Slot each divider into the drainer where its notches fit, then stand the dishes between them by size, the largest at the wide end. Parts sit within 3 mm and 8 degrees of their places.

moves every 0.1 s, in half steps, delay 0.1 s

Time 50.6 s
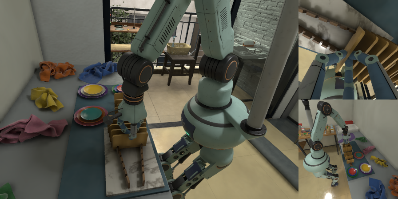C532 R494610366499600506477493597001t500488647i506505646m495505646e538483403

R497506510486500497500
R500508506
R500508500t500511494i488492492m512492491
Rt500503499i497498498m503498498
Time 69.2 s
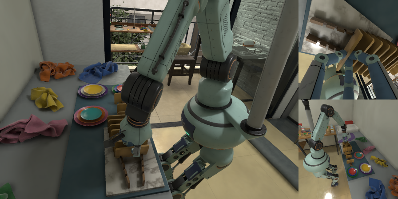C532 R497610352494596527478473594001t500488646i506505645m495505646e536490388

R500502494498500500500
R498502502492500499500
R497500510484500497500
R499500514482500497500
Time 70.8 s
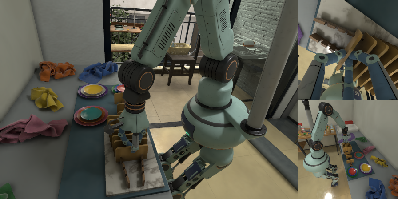C532 R496613355501600496477504597004t500486647i507505645m494505646e536485400

hold
hold
R500476500i502501500m498501500
R500452504
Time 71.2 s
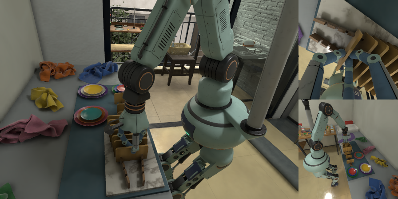C532 R496614355501600496477504597007t500484647i508506645m493506646e536485400

R497436516i502501500m496502500
R494434534i503501501m495502500
R489454563t500499500i503501501
R484478587502502500500i503501501m497501501
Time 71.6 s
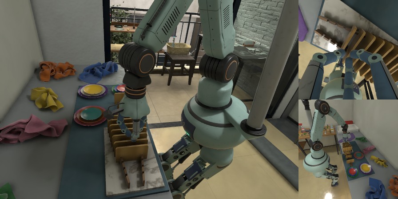C532 R496603358501600496477504597011t500484647i510507645m490507646e542480407

R483492599
R483498601i502500501
R483500601m499499500
R481500601504500500500
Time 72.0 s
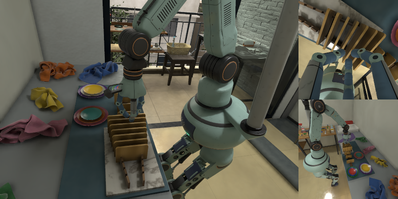C532 R492598379501600496478504597016t500484647i513508646m486509647e547477415

R481500601
R482500603
R482500603
R481502601
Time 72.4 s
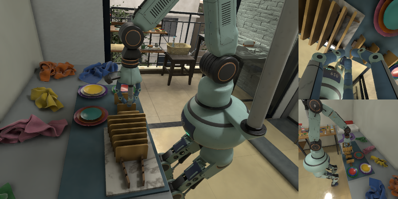C532 R488598402501600497478503597017t500484647i514508647m486508647e549475421

R481502601504500500500
R481502599
R483506599504500500500
R483516597
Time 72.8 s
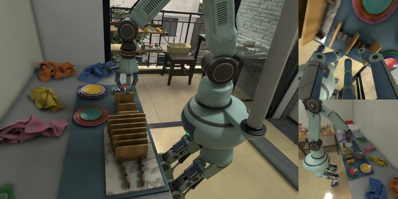C532 R484598421500600498478502598017t500484647i514508647m486508647e547476425

R481534591
R484552579
R490556551504500500500
R494552528
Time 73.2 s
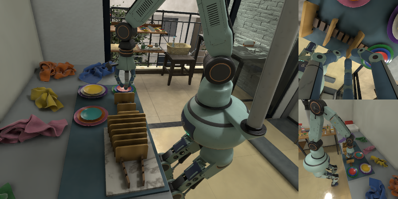C532 R480605444501600498478502598017t500484647i514508647m486508647e538479430

R497530510
hold
hold
hold
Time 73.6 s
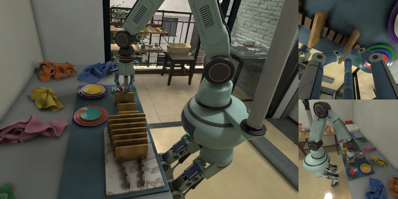C532 R479612448500600500478500598017t500484647i514508647m486508647e533482432

hold
hold
hold
R498500500
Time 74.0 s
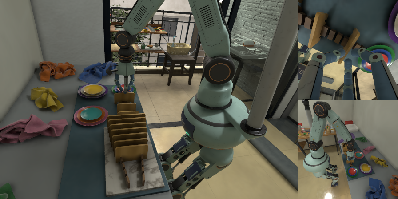C532 R479612447500600500478500598017t500484647i514508647m486508647e533482432

hold
hold
hold
hold
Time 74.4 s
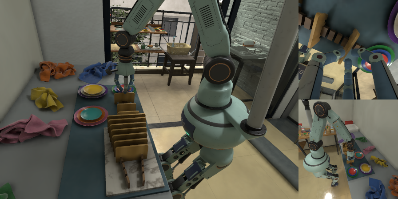C532 R479612447500600500478500598017t500484647i514508647m486508647e533482432

hold
R500518500
R498532500t500505500i495497500m505498500
R498526500
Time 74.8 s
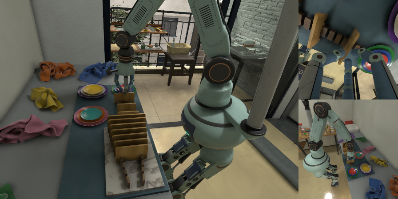C532 R479614447500600500478500598017t500484647i514508647m486508647e531483432

R500514500t500505500i495497500m505497500
Rt500500499i499500500m505497500
Rt500500499i500500499m505496499
Rm505496499
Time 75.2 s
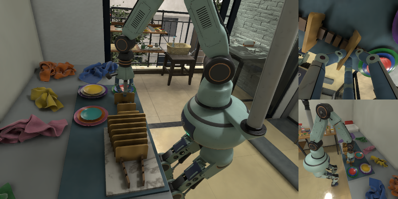C532 R479617447500600500478500598008t500487647i510506647m491506647e529485433

Rt500505498i494496497m505496497
Rt500511495i487492493m511492492
Rt500517491i481488487m518489486
R500496500t500517491i482489487m518488486
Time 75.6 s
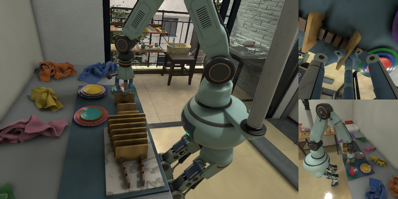C532 R479617447500600500478500598003t500487647i507505645m494504646e529485433

R500482500
R500464500
R500440500
R500420498502500502500
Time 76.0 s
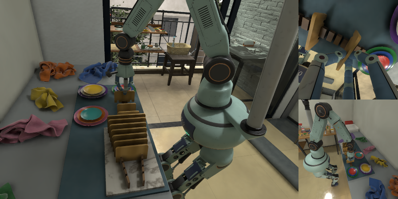C532 R479613447500600500478500598001t500488646i506504645m495504646e532483432

R503410486506500502500
R506410470508500501500
R510436441508500501500
R514464413508500501500
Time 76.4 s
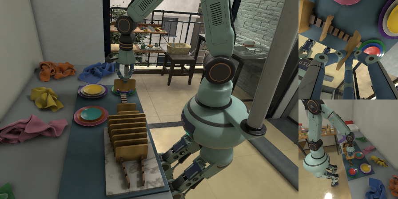C532 R479595444499600504478496597001t500488646i506504645m495504646e546476428

R517484399506500500500
R520496397506500500500
R520502397506500500500
R520502395504500500500
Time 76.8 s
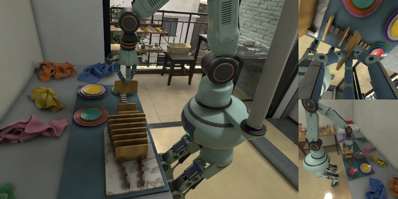C532 R483589427498600509478491597001t500488646i506504645m495504646e554474424

R518500395504500502500
R518500395506500502500
R520502395506500500500
R518502395504500500500
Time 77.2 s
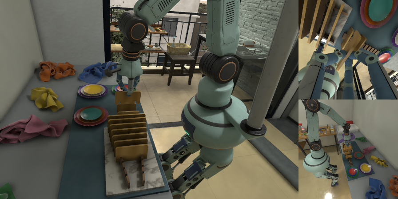C532 R488589401496599515478484596001t500488646i506504645m495504646e553474420

R518502397504500500500
R520502397504498500500
R520504395504498500500
R518504395504500500500
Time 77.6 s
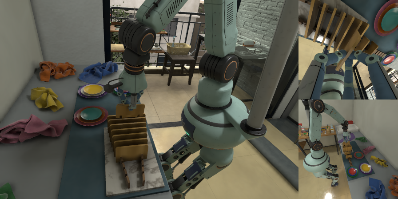C532 R492590378495598520478480595001t500488646i506504645m495504646e548477413

R518504397506500500500
R517506399506500502500
R517512405504500502500
R516524415504500500500
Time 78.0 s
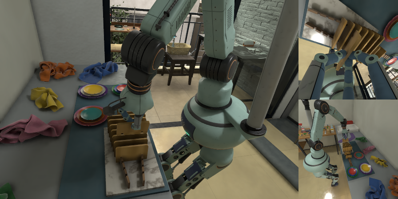C532 R496591356494597525478475594001t500488646i506504645m495504646e543482399

R508548450
R501566484
R500560504
R500546506
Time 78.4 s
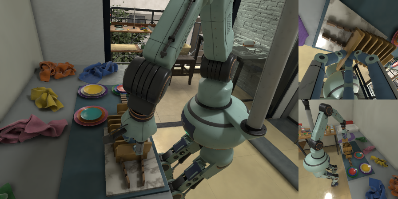C532 R499600344494596527478472594001t500488646i506504645m495504646e539489388

R500526504
hold
hold
hold
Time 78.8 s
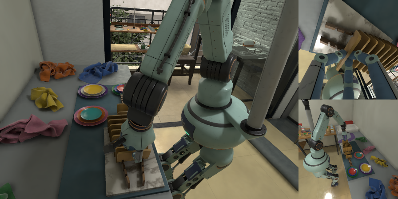C532 R499607345494596527478473594001t500488646i506504645m495504646e537491386

hold
R500500500
R500504502
R500508502
R498510502
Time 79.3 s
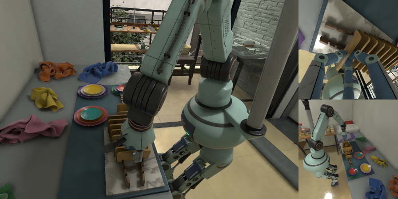C532 R499607345494596527478473594001t500488646i506504645m495504646e537491386

R498510502
R500510504
R500510504
R500512504
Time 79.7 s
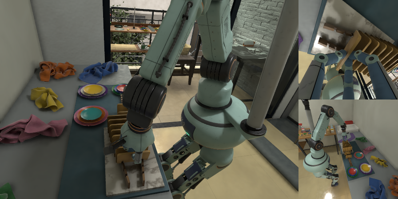C532 R498609345494596526478473594001t500488646i506504645m495504646e536492386

R500510502
R500506500
R500504496
R502502494
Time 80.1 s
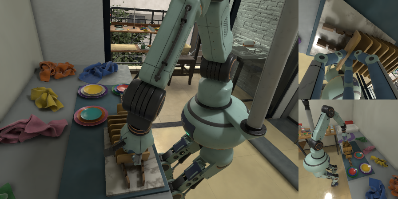C532 R498611346494596527478473594001t500488646i506504645m495504646e536492385

R502502494498500500500
R500500502490500499500
R497500510484500497500
R497502512480502497500
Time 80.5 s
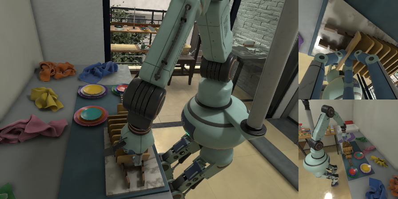C532 R498611345494597522478477595002t500488646i506505645m495504646e536492386

R497504512480500495500
R499504512480500495500
R497504512478500496500
R497504512478500496500
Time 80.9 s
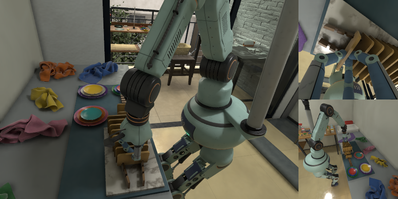C532 R498612348498600508478492597002t500488646i506504645m495504646e536489392

R499504512480500495500
R499508508488500497500
R500510502496500500500
R500508498t500514493i486491491m514491489
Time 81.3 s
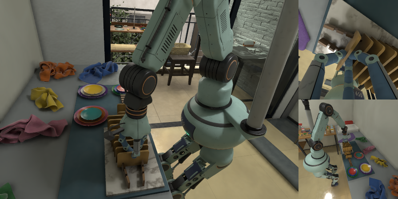C532 R498614349500600496477504597001t500488646i506504645m495504646e536487397

R500504498t500507497i495496497m504496496
Rt500499500i505502501m495502500
Rt500498500i507503502m493503501
Rt500498500
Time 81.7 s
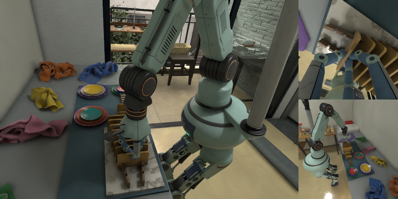C532 R498614349500600496477504597006t500486647i508506645m493506646e535487396

Ri505501501m494501501
Ri503501501m496501501
R500496500t500498500i504502500m495502500
R500476500i504502500m496502500
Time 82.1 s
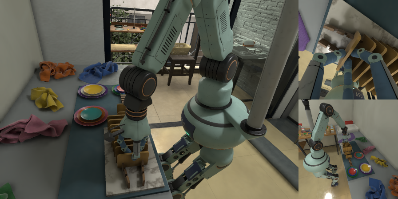C532 R498614349500600496477504597014t500485647i513507647m486507647e535487396

R500454504t500499500i502502500m497502500
R497436518i499500500m501500500
R493434538
R489452567502500500500
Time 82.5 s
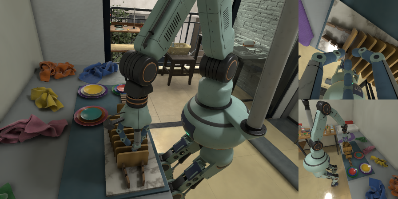C532 R497604352500600496477504597019t500483647i515509647m484509647e540483401

R485478591
R484492603504500498500
R484498605
R482500605
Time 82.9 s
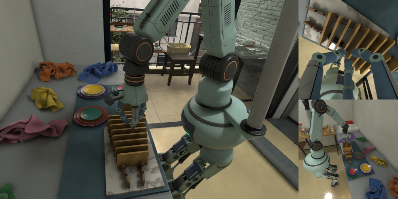C532 R494599372501600497478503597017t500483647i514508647m485508646e545478411

R482502603504502502500
R482504603
R484512603504500500500
R485530593
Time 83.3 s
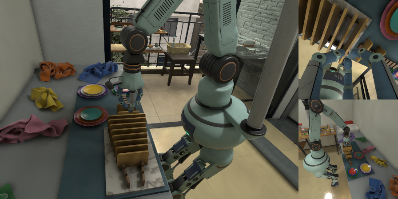C532 R490599395500600498478502598017t500483647i514508647m485508646e548476419

R486550579
R490558553504500500500
R494554528
R499534510
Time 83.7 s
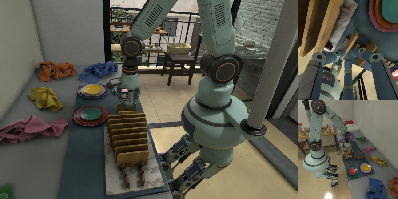C532 R487610409500600499478501598017t500483647i514508647m485508646e542478420

hold
hold
R500500498
hold
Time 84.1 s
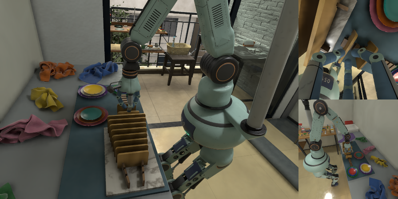C532 R487612410500600500478500598017t500483647i514508647m485508646e538480420

hold
hold
hold
R500518500
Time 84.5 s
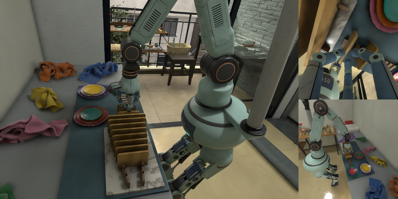C532 R487613410500600500478500598017t500483647i514508647m485508646e538480420

R502532498t500505500i496498500m504498500
R502528498
R500512500t500505500i496497500m504498500
R500504500t500501500i498498500m505497500
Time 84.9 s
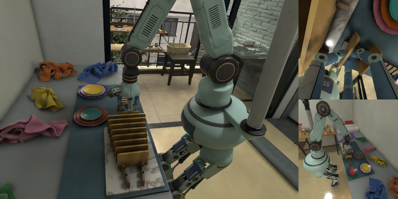C532 R488618410500600500478500598011t500487647i511507647m488507647e535482419

Ri500499500
Rt500500499i501500499m505497499
Rm505496499
Rt500502499i499499499m502498499
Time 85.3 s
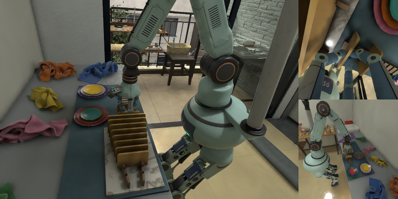C532 R488618410500600500478500598008t500486647i511507647m492506647e534482419

Rt500509497i491495496m508494495
Rt500514493i484491491m515490489
Rt500518490i481488487m519487485
Ri485489489
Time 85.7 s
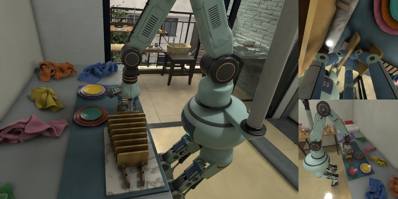C532 R487618410500600500478500598002t500488647i507505645m495505646e534482419

hold
Rm517487487
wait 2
R500482500
R500462500
R503440492502500500500
R505426482504500500500
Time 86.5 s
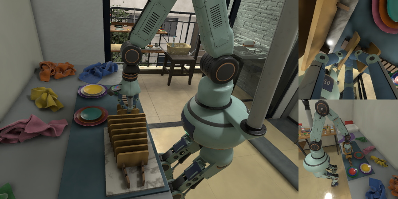C532 R487615410500600500478500598002t500488646i506505645m495505646e538480420

R506416466506500500500i484489489m516487488
R508416452508500501500
R509426434510500503500
R512446419510500503500
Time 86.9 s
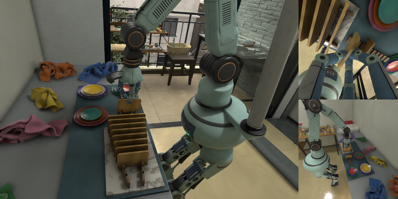C532 R489596403499600504478495597002t500488646i506505645m495505646e551475421

R515470405510500501500
R515490399510498501500
R516502397510498501500
R518508397508500501500
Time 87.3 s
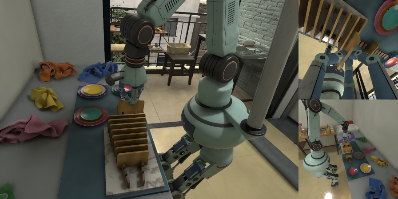C532 R492588383497599513478487597001t500488646i506505645m495505646e552475417

R518510397508500501500
R518510397508500503500
R516510397508500503500
R515510399508500501500
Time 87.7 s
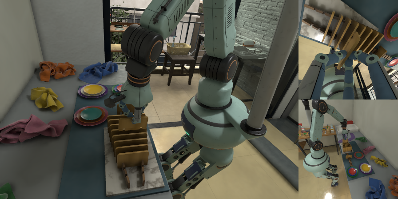C532 R496590360495598520478479595001t500488646i506505645m495505646e545480404

R515518403508500501500i484489488m515487488
R514530417506500502500
R508550452
R503564488m518488486
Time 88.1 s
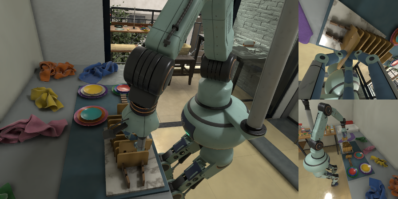C532 R500594340494596527478473594001t500488646i506505645m495505646e541488388

R500560504
R498544506
R500524504
hold
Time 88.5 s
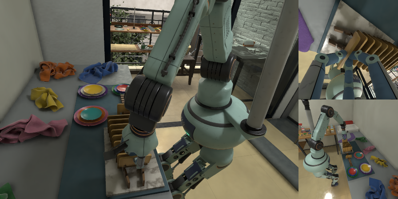C532 R500605339494596527478473594001t500488646i506505645m495505646e537493383

R500500500
hold
R500502500
R500504500
R500508502500502502500
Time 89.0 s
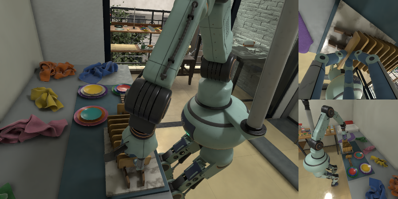C532 R500607339494596526478473594001t500488646i506505645m495505646e537493383

R500510502
R500510504
R500510504
R500510504
